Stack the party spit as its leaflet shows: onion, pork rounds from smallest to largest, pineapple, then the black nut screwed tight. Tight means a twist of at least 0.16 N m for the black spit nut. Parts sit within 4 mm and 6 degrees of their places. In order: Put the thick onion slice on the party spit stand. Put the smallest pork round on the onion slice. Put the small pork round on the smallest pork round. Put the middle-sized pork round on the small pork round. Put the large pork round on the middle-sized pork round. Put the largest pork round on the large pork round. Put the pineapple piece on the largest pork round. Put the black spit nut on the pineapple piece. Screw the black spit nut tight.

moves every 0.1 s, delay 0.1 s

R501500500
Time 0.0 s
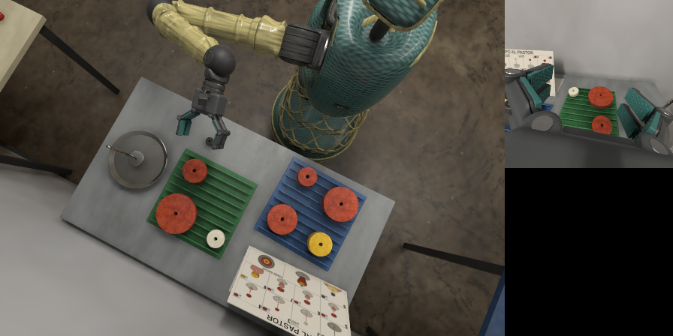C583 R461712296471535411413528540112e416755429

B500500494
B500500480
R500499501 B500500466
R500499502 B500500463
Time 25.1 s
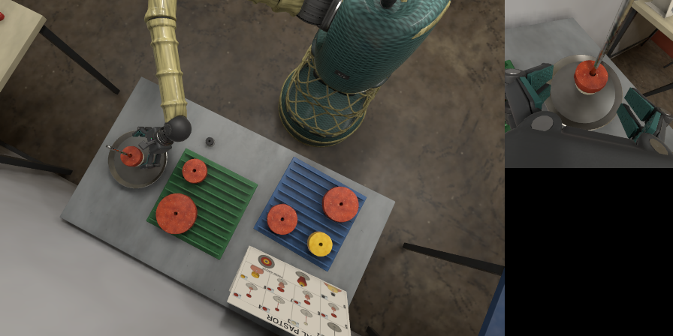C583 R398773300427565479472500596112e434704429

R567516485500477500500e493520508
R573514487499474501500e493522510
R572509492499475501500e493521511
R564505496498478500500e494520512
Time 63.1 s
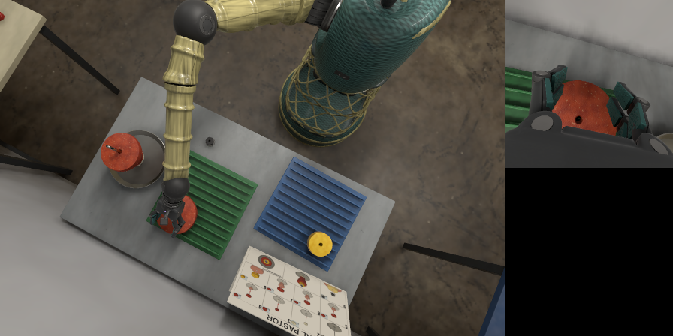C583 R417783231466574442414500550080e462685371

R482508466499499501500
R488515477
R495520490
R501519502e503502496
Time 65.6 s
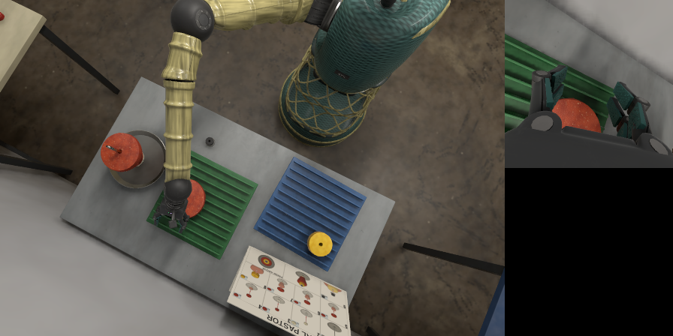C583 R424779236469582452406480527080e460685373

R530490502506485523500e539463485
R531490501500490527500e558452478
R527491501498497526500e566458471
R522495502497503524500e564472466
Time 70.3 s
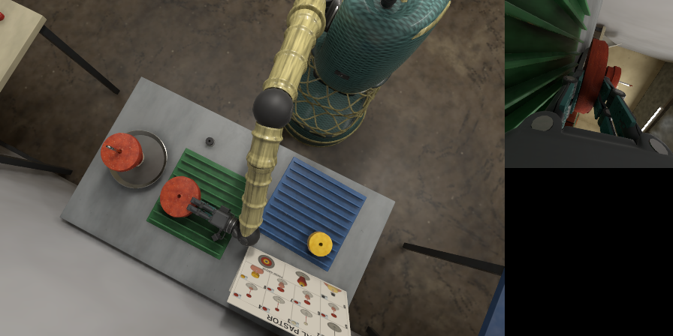C583 R445785251412514545488401507028e515705319

R484448523503495507500e507454520
R480447529502493504500e503446528
R479444531501493503500e501445534
R479442529501493502500e501448536
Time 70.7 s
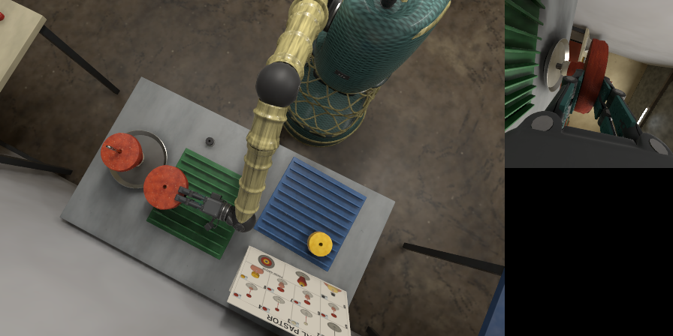C583 R437763261407506535494400503028e517685328

R480442526501494503500e502452537
R481442525501494503500e503457537
R477445527501493503500e502459540
R473450532501491503500e499461543
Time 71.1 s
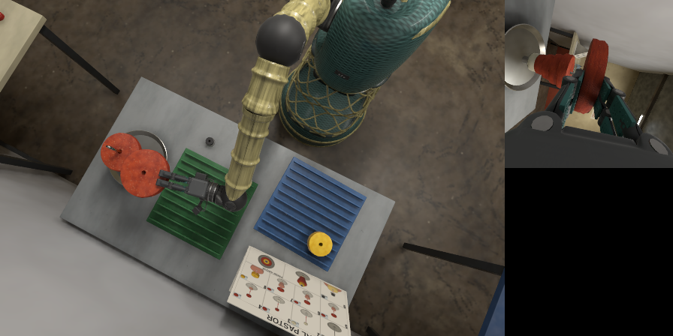C583 R428738273403504524496400502028e517663345

R467463539501490503500e494466544
R463475544500490503500e489472544
R461488546500490503500e484479541
R464497543500491503500e482486535
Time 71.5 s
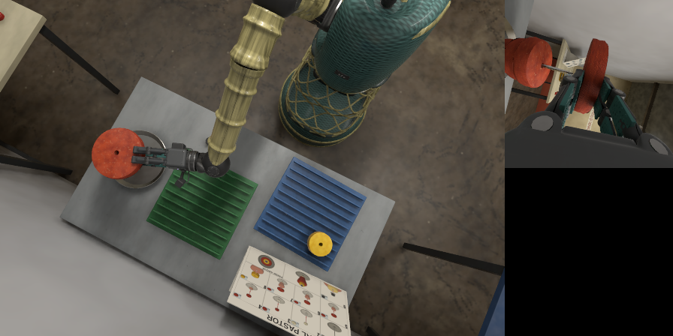C583 R413724290400502508498400501028e514647366

R472502533500493502500e484492525
R483503522500496502500e489496515
R493501510e495499505
R499499503e500501499
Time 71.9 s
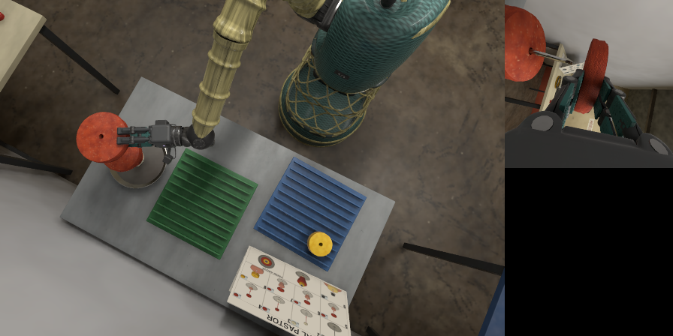C583 R402725303400501497499400501028e507642379

Re501501498
hold
hold
hold
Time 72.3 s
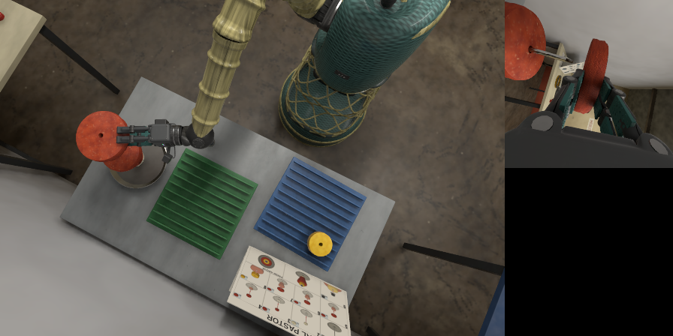C583 R402725303400501498499400501028e506642379

R497504492
R495511485500499503500
R495516486
R498515491
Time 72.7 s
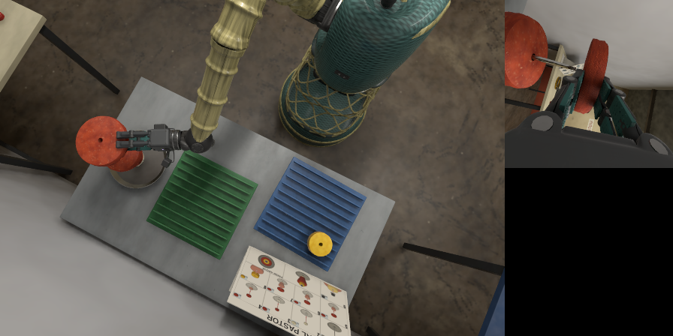C583 R400729299400500497500400501028e505645376

R500512497
R501513500
R501518500
R501523500e496511487
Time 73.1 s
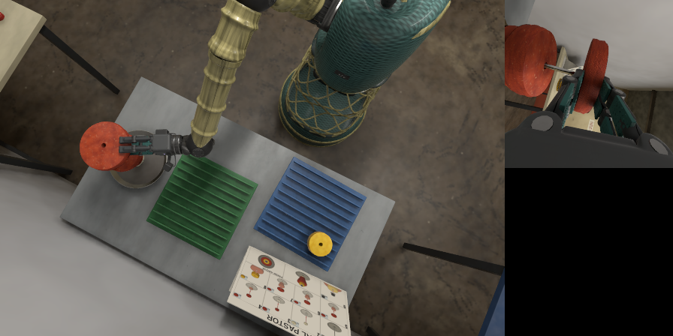C583 R399736298400500497500400501028e502649371

R501526500501500500500e494512487
R501526500501500498500e492511490
R500521500500500497500e492507496
R500515500500500495518e494503501
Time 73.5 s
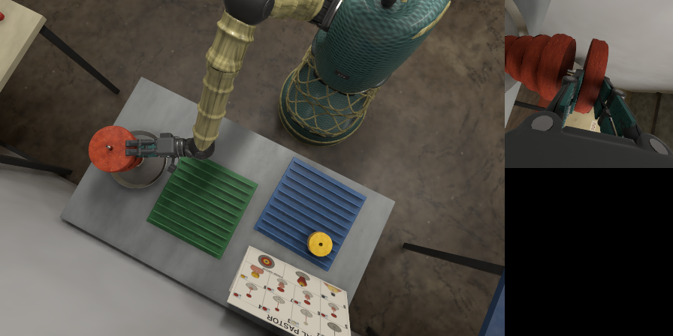C583 R399748297400503497497400500028e499654367

R500503500500500496500e498498504
R500495500
R501495500
hold
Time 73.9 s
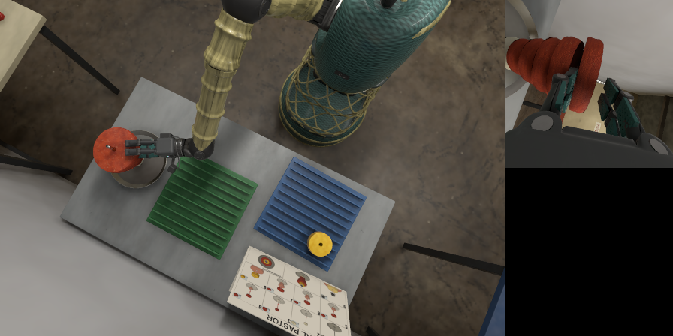C583 R399750298400508498492400500048e497654368

hold
R508497500
R514498500
R515501500
R514506500
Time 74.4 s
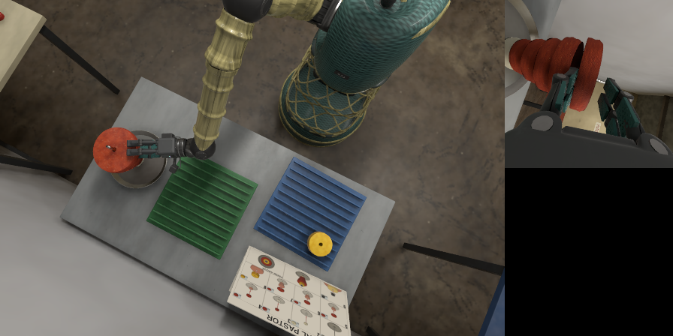C583 R401750298400508497492400500047e498653368

R512508501
R514508501
R526503499499499499500
R540502495498498497500
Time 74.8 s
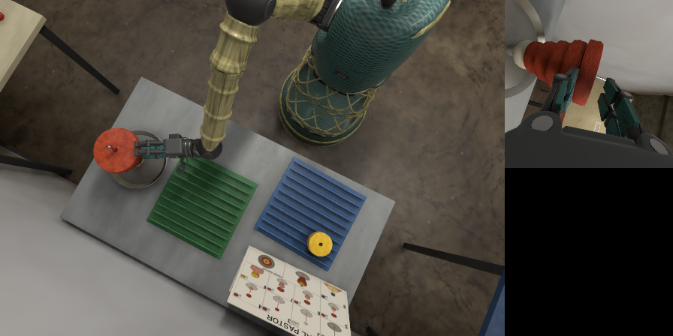C583 R407753298400508497492400500047e500654366

R548505487495495493500
R551510479492492488500
R553512474491491486500
R553513473491491485507
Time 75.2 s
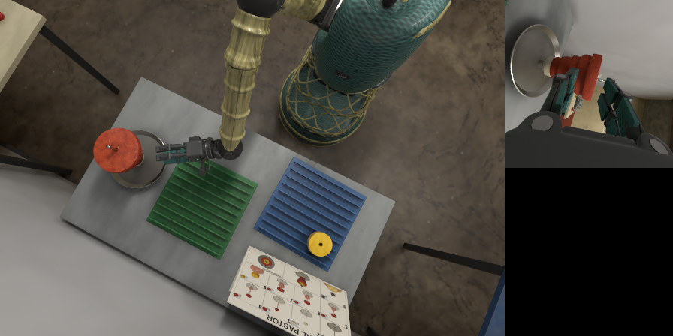C583 R427755292402517489482402507047e505649369

R554512472490490485500e499494510
R555511472489489486512
R555510472490489486500
R554510472490490486509
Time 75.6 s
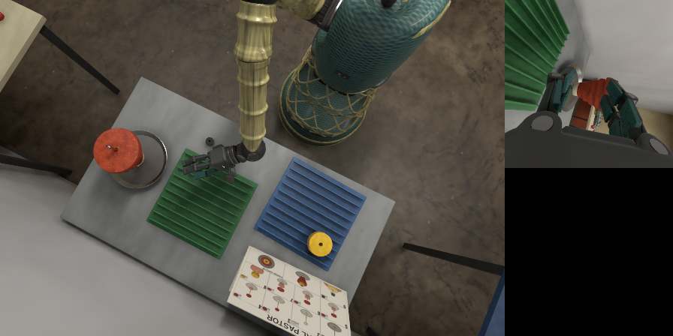C583 R450760280410534471460410517063e505646373

R554510473490490486500
R556509473491490486508
R556509472491490485500
R556509472492490485509e491508496
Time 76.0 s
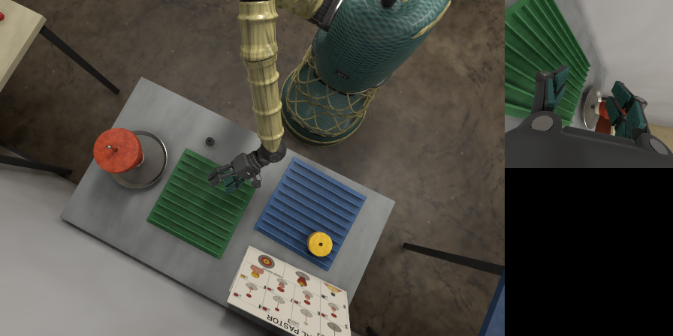C583 R474764268424545454441422522079e502647374

R556509472493491485500e493509494
R557508473493491485510e492511491
R557509472493491484500e491513488
R556509473494492484511e491515485
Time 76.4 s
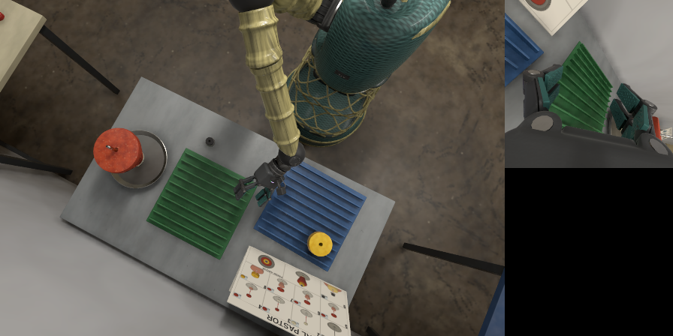C583 R499768257441554440423440521096e499651370

R557510472495493485500
R557509472495493485506
R556509472495493485500
R556510473496494484500
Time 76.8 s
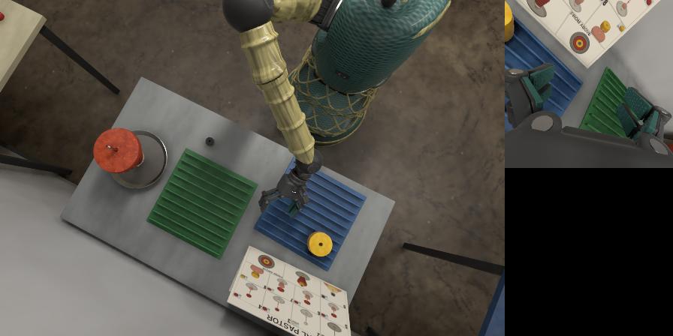C583 R524771245460560430410460517112e497658362

R556511472496494484500e498524475
R556511473496495485500
R553510474496495485500
R548509476496496486500
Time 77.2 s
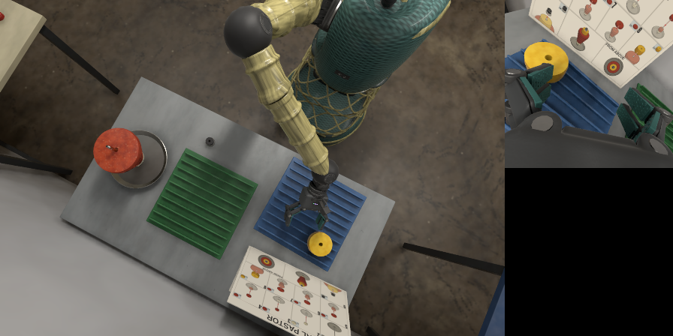C583 R548776233479562425402482512112e498668351

R537508481497497489500
R526505488498498492500
R512502494
R503501498499499498500
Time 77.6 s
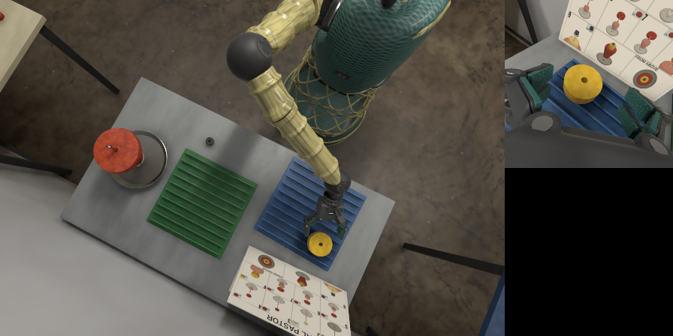C583 R564779225492562422400498509112e498677343

hold
hold
R499510491
R498521482
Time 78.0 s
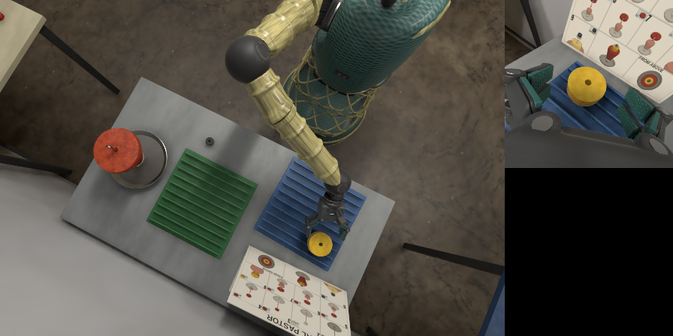C583 R565779224494561421400500508112e497679342

R498527478e505522482
R499524480e505520484
R500517486e503517488
R499512490e501512492
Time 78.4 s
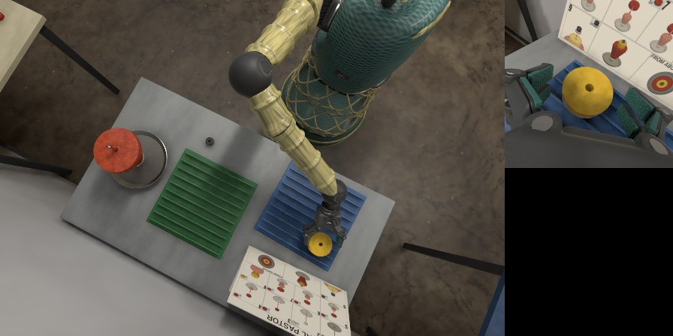C583 R564789216494561421400500508112e499687335

R499508494500500499500e501507495
R500504496500500499473
hold
R500501499
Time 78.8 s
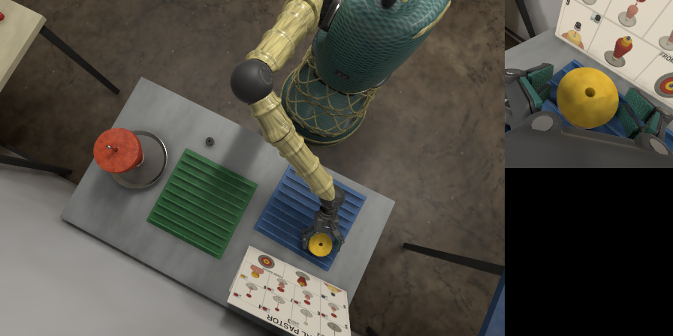C583 R564793213494561421400501508111e500691333

hold
hold
hold
hold
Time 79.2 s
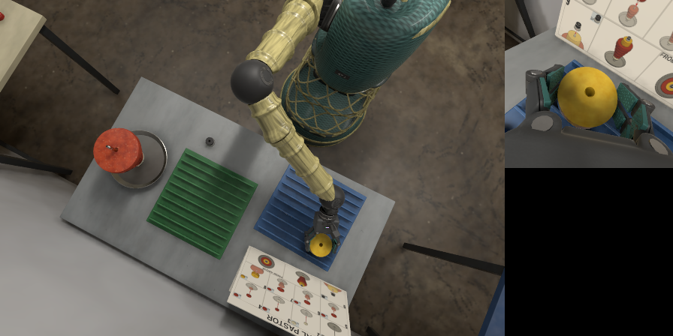C583 R564793212494561421400501508088e500691332

hold
R500488501
R497473502500501500500
R486461509500503500500
R474459517500505500500
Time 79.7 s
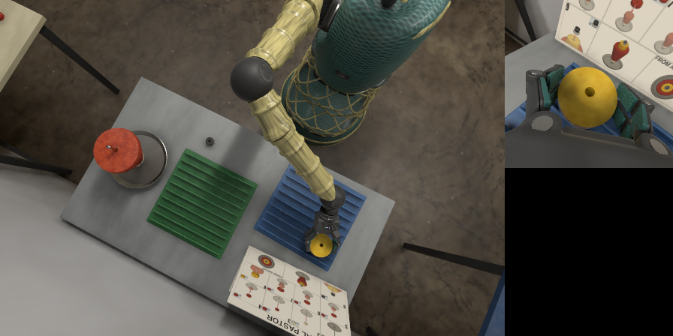C583 R563788213494561421400501509088e500687335

R461467524500507500500
R452476529500509500500e477477535
R447480531500510500500e476479536
R448481532500510500500e476481537
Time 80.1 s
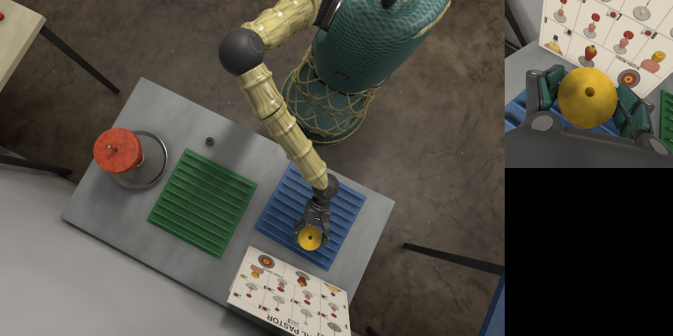C583 R548774222486561422402501519088e492676348

R447481532500510501500
R448482532500511501500
R447481532501511500500
R447481532501511500500
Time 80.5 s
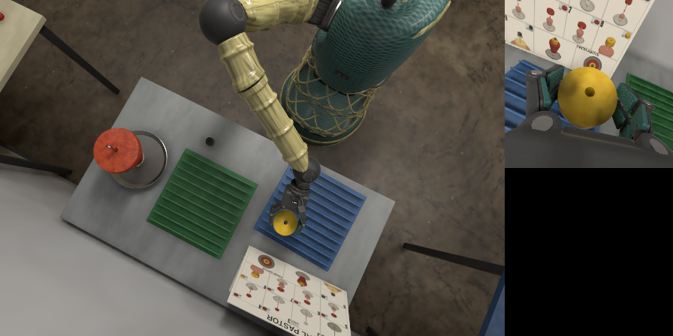C583 R525766236474561425406501533088e481669365

R448481532500510500500
R448482532500510500500
R448481532500511500500
R447481532501511500500e487491541
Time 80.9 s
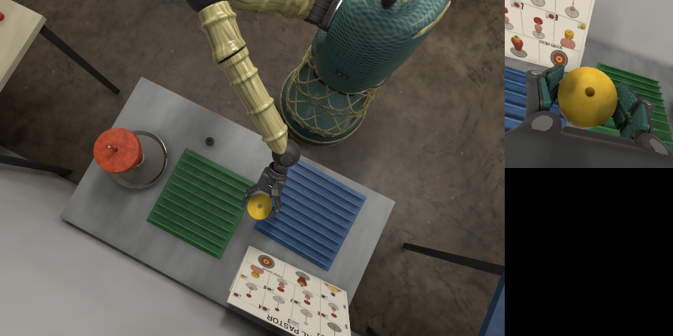C583 R502758250464561429411501546088e471665383

R448481532501510501500e489492541
R448481532500510501500e488495541
R448481532500511500500
R447481532500511500500
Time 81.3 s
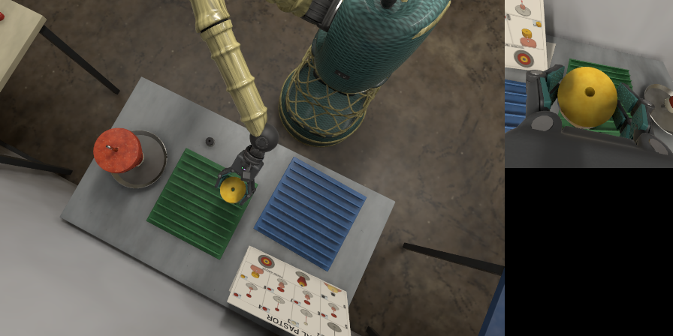C583 R479750264454561436419501559088e465662402

R447481532500511500500
R447481533501511500500
R448481532501511501500
R449481532500510501500
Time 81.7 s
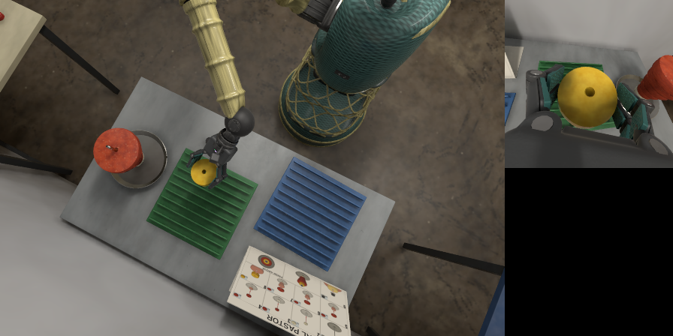C583 R456742279445562444430501571088e460663420

R447481532500511501500
R447481532500511500500
R448481532500511500500
R449481532500510501500
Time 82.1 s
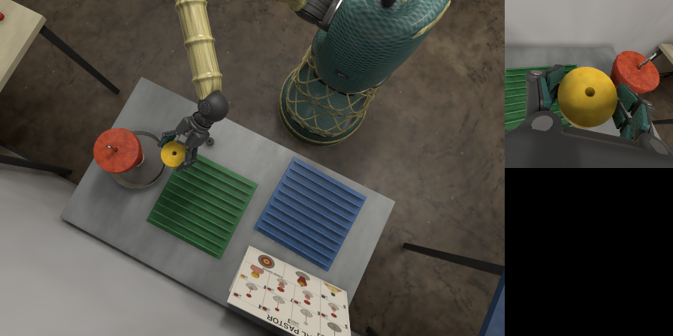C583 R433735292437561453441501581088e456665435

R451481531501510501500
R456483527501509500500
R466487520500507500500
R477491514500505501500
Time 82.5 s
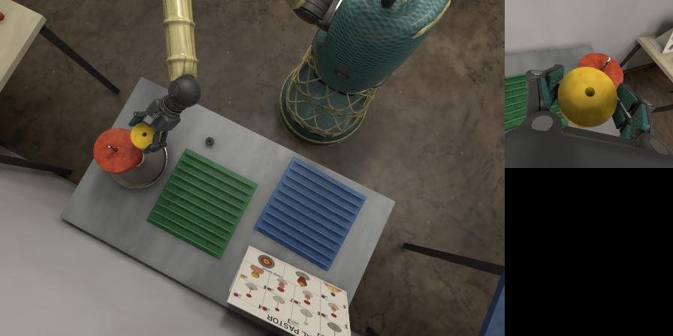C583 R412727306431562462452501588088e454668446

R489494508500503501500
R498497502
hold
hold
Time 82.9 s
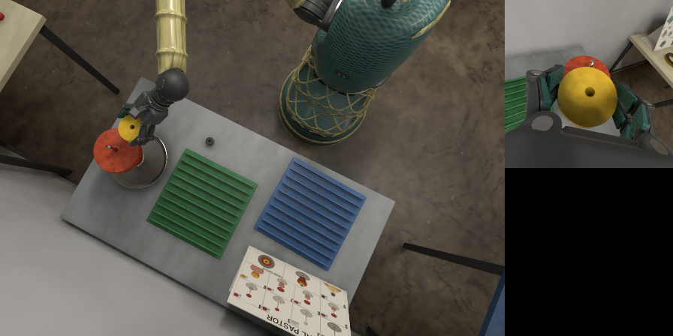C583 R406725310429562465457501590088e454669449

R490498495
R478498489
R469498485
R465498484500501501500
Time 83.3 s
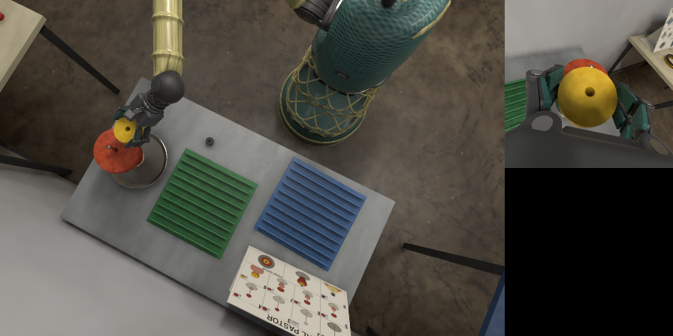C583 R401725307429561465457501590088e453670446

R464497484
R465498484
R473502487
R483507492
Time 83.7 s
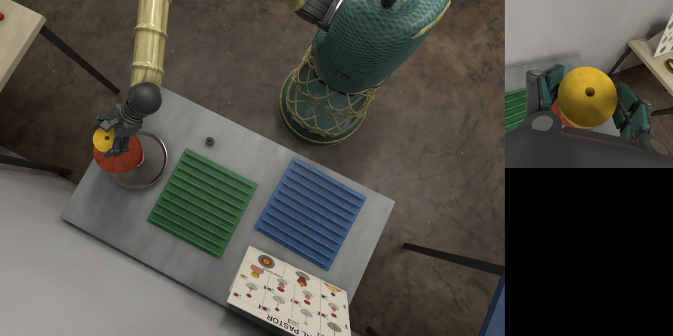C583 R385725300429561466458501591088e451672437

R493510497
R499512500
R501516500
R501519500
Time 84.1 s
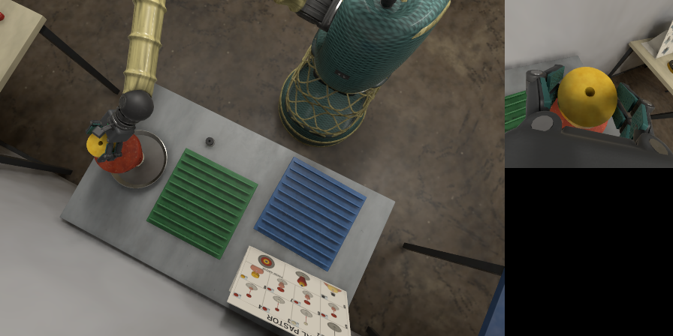C583 R380730298428561466458501591088e449674433

R501522500
R501523500
R502518500
R502511500500500500525
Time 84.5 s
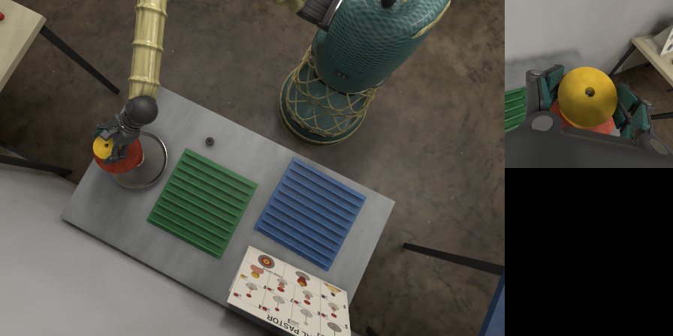C583 R380739298428561466458501591088e448677432

R501504500
hold
hold
R501500500
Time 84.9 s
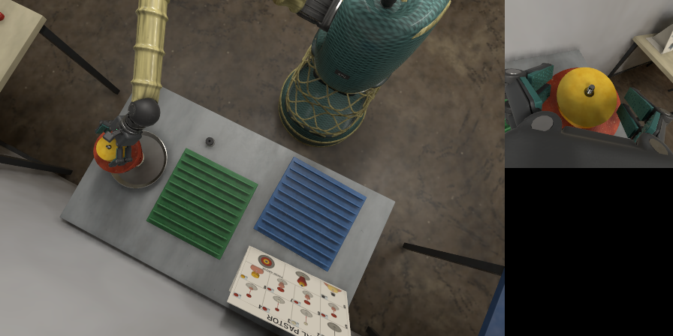C583 R380743298428561466458501591112e447678432

hold
hold
hold
R511492505
R523484511501499500500
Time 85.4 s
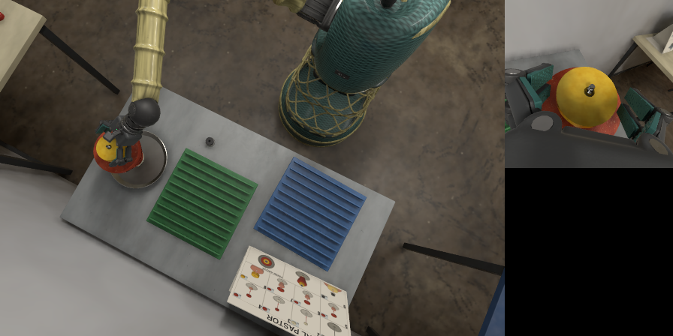C583 R380743298428561466458501591112e447678432

R537483517505497498500
R546492520511495495500
R546510520517492493500
R543527517520488490481
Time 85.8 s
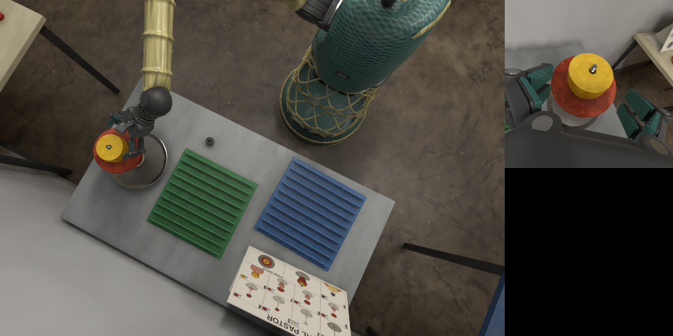C583 R395737305432566468453495588112e450673440

R542535514521486487500
R544537512520485486463
R545536509518484486500
R545537508516483485478
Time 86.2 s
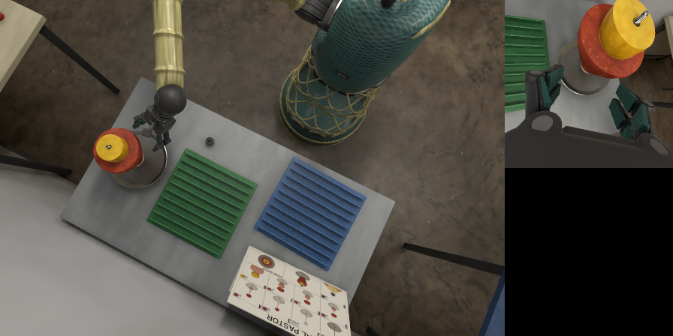C583 R414751311449583477435480573078e451673441

R543537507515482485500
R544539508514481485500
R543539506513480486500
R541538505512479486500
